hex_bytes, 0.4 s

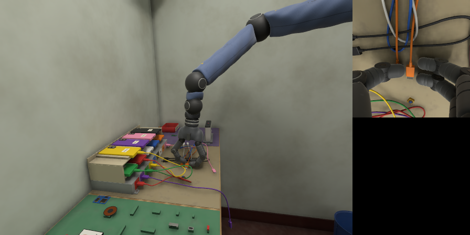R 31 387 713, -13 99 -5, 95 11 -28, 19, tips 0 -22 159, 15 20 161, -15 20 160. Base. Camera 1200, -1 23 97, 100 5 0

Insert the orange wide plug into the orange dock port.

80C80F86C800800800E01800800800800800800800800800800800800
